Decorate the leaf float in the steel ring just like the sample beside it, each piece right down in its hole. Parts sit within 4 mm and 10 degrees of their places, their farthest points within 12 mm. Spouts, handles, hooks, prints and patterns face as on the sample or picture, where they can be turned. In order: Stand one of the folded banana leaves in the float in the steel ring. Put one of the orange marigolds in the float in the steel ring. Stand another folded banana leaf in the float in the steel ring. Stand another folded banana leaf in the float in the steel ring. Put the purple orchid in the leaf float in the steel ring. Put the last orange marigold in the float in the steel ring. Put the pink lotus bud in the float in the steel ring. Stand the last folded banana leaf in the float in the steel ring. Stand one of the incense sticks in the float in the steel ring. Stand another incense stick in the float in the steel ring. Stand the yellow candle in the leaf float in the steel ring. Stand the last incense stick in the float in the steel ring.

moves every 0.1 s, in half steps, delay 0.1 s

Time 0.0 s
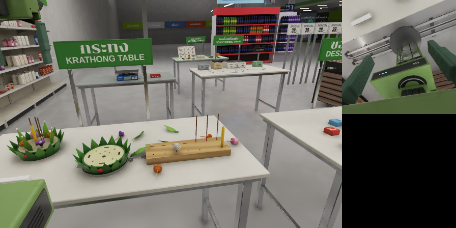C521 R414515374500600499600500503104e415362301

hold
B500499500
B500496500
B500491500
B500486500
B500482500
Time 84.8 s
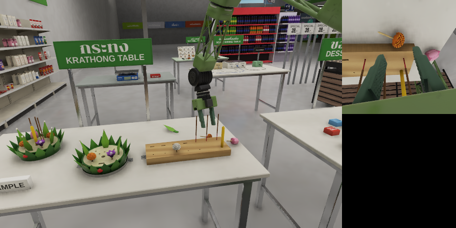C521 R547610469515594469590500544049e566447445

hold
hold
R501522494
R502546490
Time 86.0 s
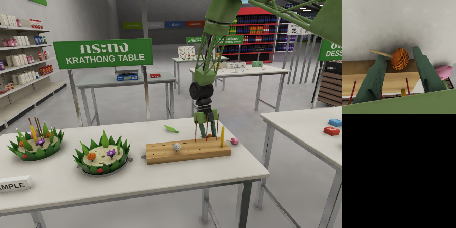C521 R548624466515594469590500544049e563457449

R500500500500500500481
R500500500
hold
hold
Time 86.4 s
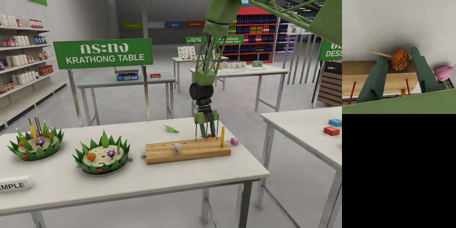C521 R548624466515594469590500544032e563457449

hold
hold
R500488500
R500476500
R500466500
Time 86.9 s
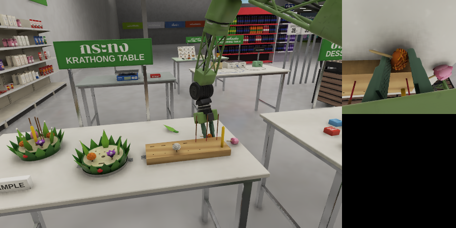C521 R548623466515594469590500544032e563455449

R500462500
R500466500
R500472500
R500484500
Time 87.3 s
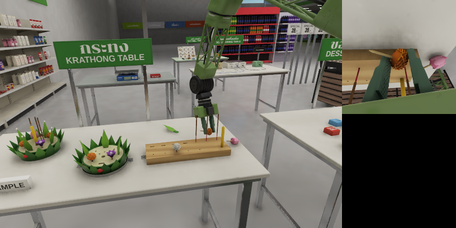C521 R548615466514594469590500544032e565449446

hold
hold
hold
hold
R485484503500498500500
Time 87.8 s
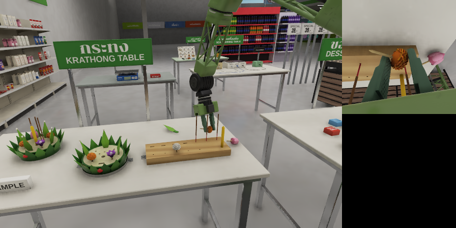C521 R548614466515594469590500544032e565449446

R464468506500496500500
R436466510500492498500
R416476518500488498500
R403490519500488500500
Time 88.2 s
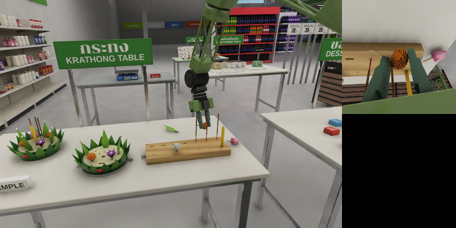C521 R538608468517594470588500548032e559448441

R403496519500488500500
R404502517500488500500
R403506519500488500500
R403508519500488500500
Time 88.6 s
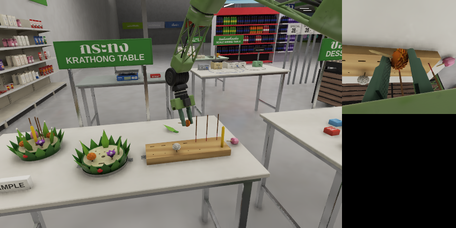C521 R514607473520594472582500557032e548456437

R404514517500488500500
R404520517500490500500
R406524518502490500500
R414530518502490500500
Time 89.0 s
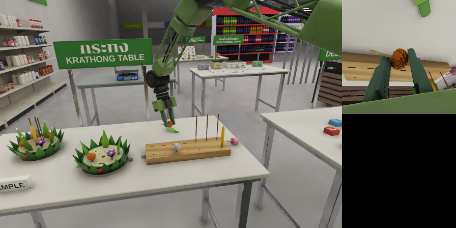C521 R495610476523594473578499563032e536470435

R427534514500490502500
R448538511500492502500
R470538506
R487532501
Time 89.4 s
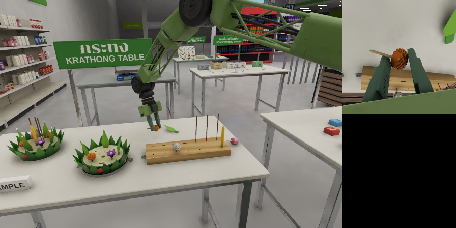C521 R481618479524594474573499568032e529484435

R496528501
R500524500
R500518500
hold
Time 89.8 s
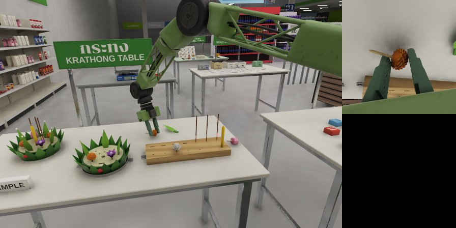C521 R480624479524594475574499568032e528488436

hold
R500500500
hold
R500500500500500500512
hold
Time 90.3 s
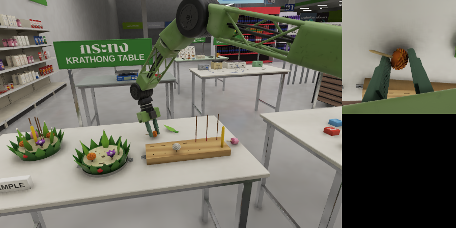C521 R480624479524594475574500568032e528488436

hold
hold
hold
hold
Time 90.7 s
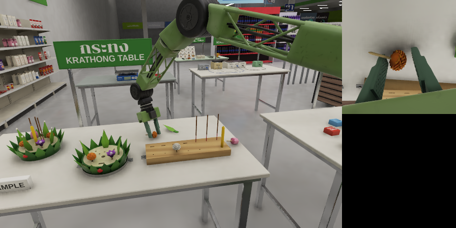C521 R480624479524594475574500568044e528488436

hold
hold
R500498500
R498486502
R497472503
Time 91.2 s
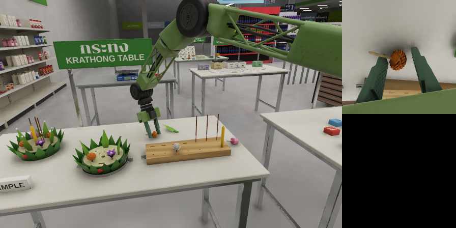C521 R480624479524594475574500568044e528488436

R495456505500504500500
R494448507496510501500
R499458504491520504500
R504472499487530505500
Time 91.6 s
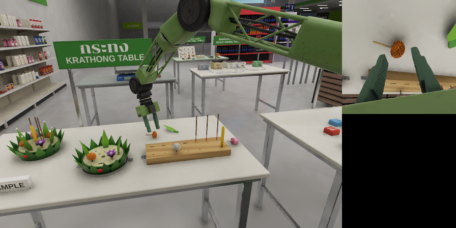C521 R479614481522593472577501564044e531482436

R507480497484534507500
R505484497486534507500
R505488495486534507500
R505490495484534507505
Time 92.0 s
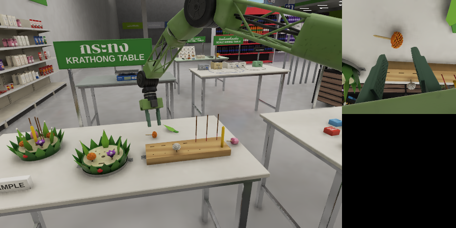C521 R480610480508591458590511542044e537480441

R507492497484534507500
R505492497486536507500
R505492495486536507500
R505492497484534507500
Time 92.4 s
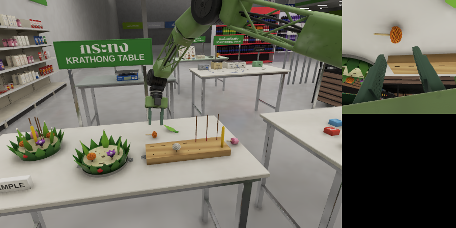C521 R481608479491585449597519515049e544477446

R506494499484534507500
R504494499486534507500
R505494497486534507500
R505496497484534507500
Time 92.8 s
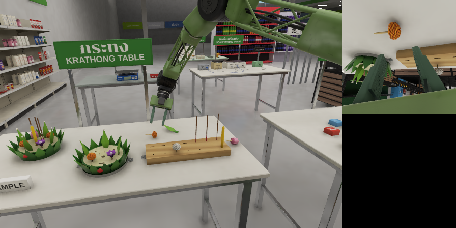C521 R482607478473579444596524487049e550475450

R504498499484534507500
R504496499486534507500
R506496499486536507500
R504496499486536507500
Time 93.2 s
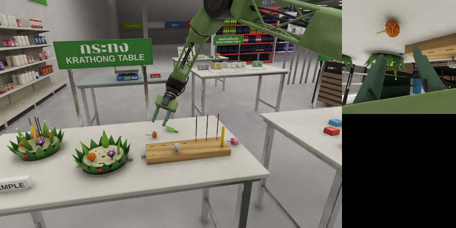C521 R483606478452569446586526456049e556472453

R504498499486534507500
R504498501486534507500
R506498501484534507500
R504500501484534507500
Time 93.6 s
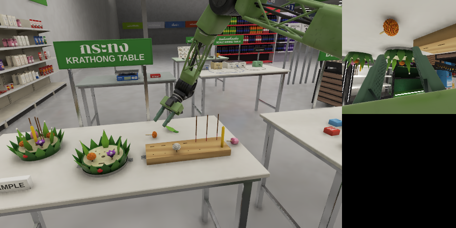C521 R484605478437562453572524435049e560470455

R504502501486534507500
R504500501486534507500
R504500501486534507500
R503502503486534507500
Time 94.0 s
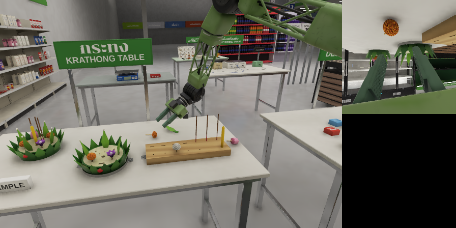C521 R485605478423554465551519416049e563469456

R503504503486534507500
R502504502484534507500
R502506500485534505500
R500508502487534505500
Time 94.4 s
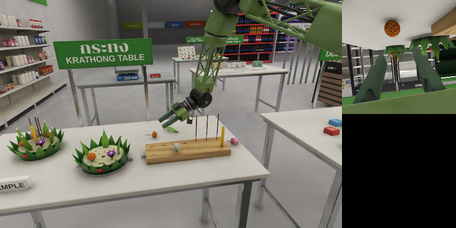C521 R486606479414546481527511404049e563469456

R498510502488532508500
R496514501488530506500
R491516502491524504500
R489516502493516503500
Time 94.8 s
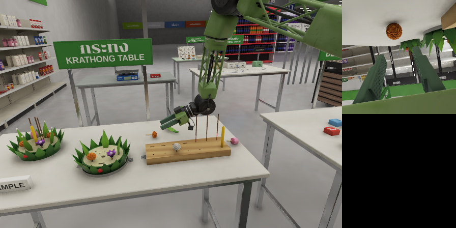C521 R485609479409542498504502400049e559471455

R491512502
hold
hold
hold
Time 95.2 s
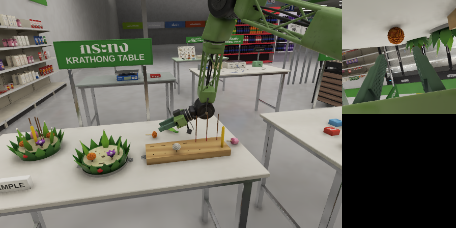C521 R484611480409541501499500400049e558473455

R484518500500502502500
R467536501
R463544500500502500500
R471534502
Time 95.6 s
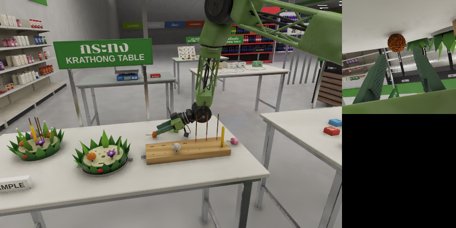C521 R478617480409540502498500400049e553479454

R477524501
R482522500
R488512499
R494506501
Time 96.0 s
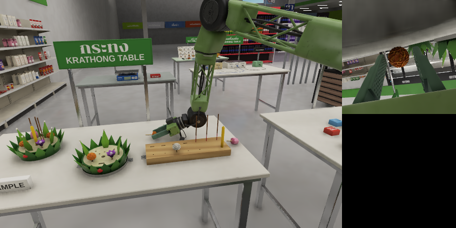C521 R474621480409540502497500400049e550484454

R498504502
R500502500
R500500500500500500482
R500500500
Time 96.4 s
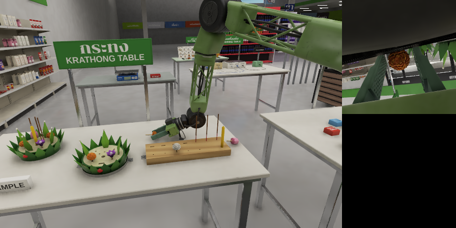C521 R474622480409540502497500400046e550485454

hold
hold
hold
hold
R500486500500500500495
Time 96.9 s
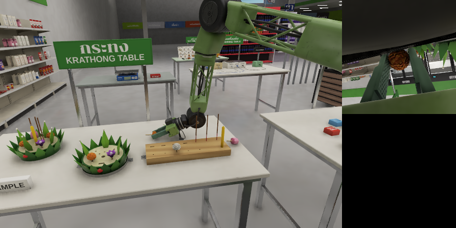C521 R474622480409540502497500400034e550485454

R500470500
R498452498504500499500
R497438495507498497500
R490422490512498490500
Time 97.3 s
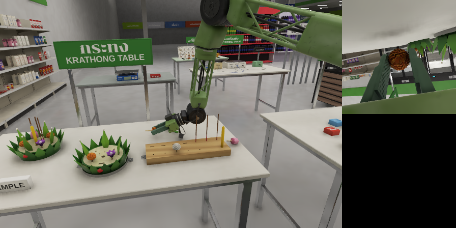C521 R473612479409541503498503400034e551475451

R483416484520496482500
R479428477526494477500
R479446475525494473500
R477462476525494473500
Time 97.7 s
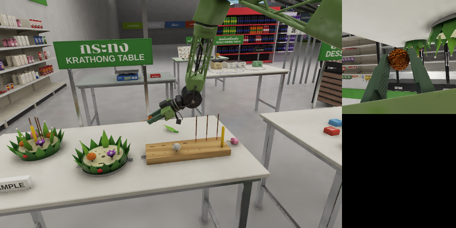C521 R469597475416554508503519402034e550455438

R477468474525494473500
R477478474523494470500
R479484475523492470500
R477486474521492470500
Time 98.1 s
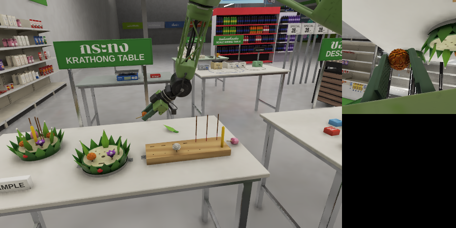C521 R464591470429569515514535407034e545444425

R477490474521492470500
R477492474519490469500
R478496472519490469500
R478498472517490469500
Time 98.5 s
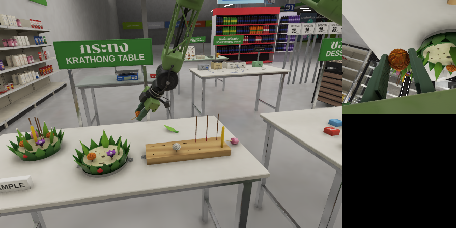C521 R459590464445581521530543415034e539438413

R476498472517490469500
R477502474515490469500
R476504472516490467500
R476506472514490466500
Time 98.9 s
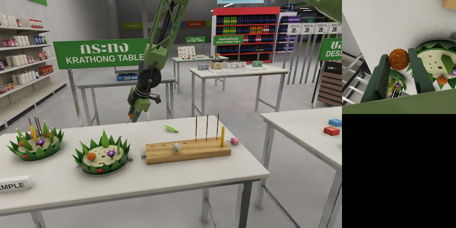C521 R454590458463589528547544423034e531438403

R476506472512490466500
R476510472508488465500
R476512470508488465500
R476516470507490467500
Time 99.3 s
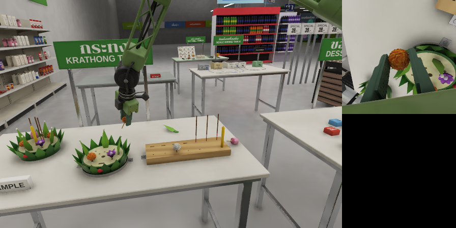C521 R449592451485594532564534431034e522443394

R475516468506490466500
R475520468502490464500
R476524470502490464500
R478530470499490467500
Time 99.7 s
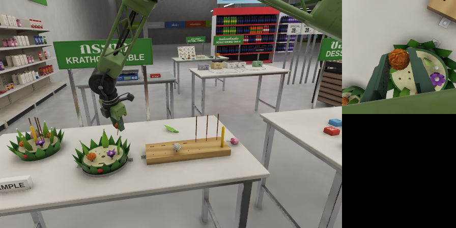C521 R444597444508594534576516437034e511454388

R479532473498492471500
R484534478497496477500
R489534485498498483500
R495520493
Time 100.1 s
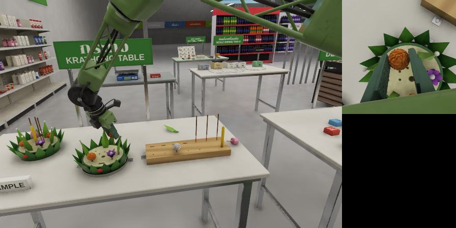C521 R440604439523592532580501440034e503467385

R498506498500498498500
hold
hold
hold
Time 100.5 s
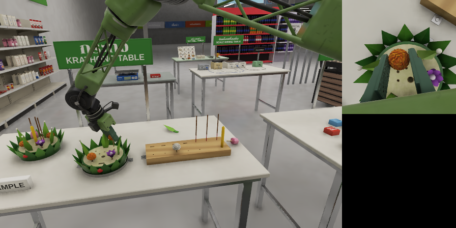C521 R440604439524591533581500441034e503468385

R500500500
R500504500
R500512500
R500516500
R498514500
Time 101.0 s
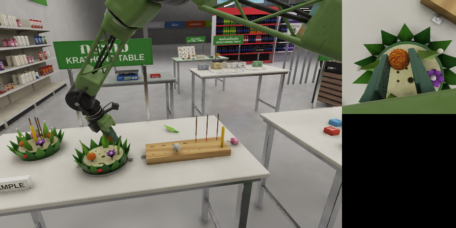C521 R440606439524591533581500441034e502470385

R500512500
R500514500
R500512500
hold
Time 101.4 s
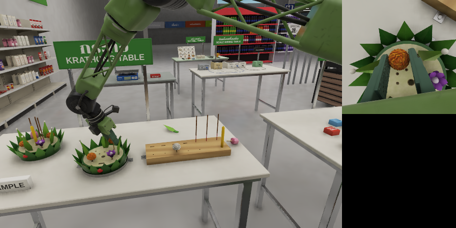C521 R440609439524591533581500441034e501471385

hold
R500512500
R500522500
R500528502
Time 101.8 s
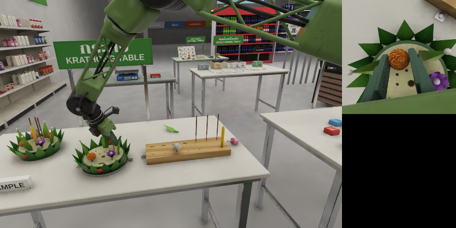C521 R440611439524591533581500441034e501473385

R500528500
R500520500
hold
hold
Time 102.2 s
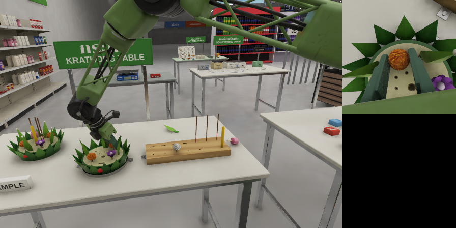C521 R440614439524591533581500441034e500475385

R502508500500500502510
R502508500500500502508
hold
hold
hold
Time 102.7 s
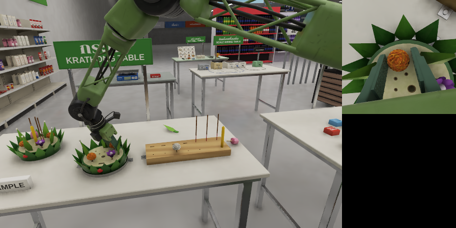C521 R440615439524591533581500441042e500475386

hold
hold
R497484497
R495466495
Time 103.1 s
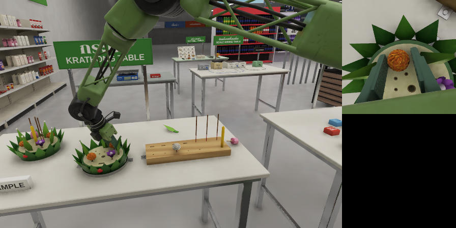C521 R440613439523592533581501441042e500474385

R494446490
R494436490
R495428495502500502500
R498432500501500504500
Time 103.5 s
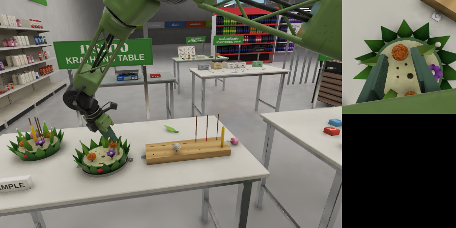C521 R438600437523592533581502441042e503465383

R500458502
R500488500
hold
hold
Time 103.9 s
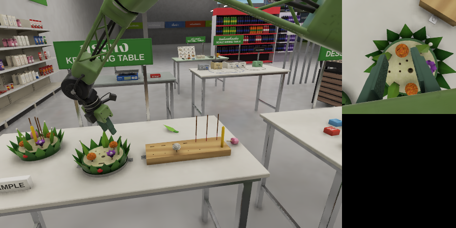C521 R438595437521592533581503441042e505461382

hold
hold
hold
R502500502
hold
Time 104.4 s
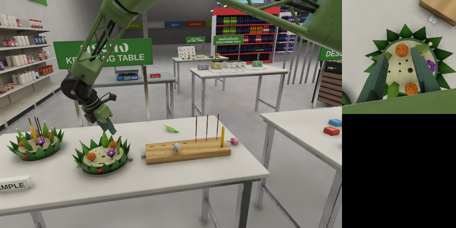C521 R438595437522592533581503441042e505461382

hold
hold
B500500499
B500500492
B500500477
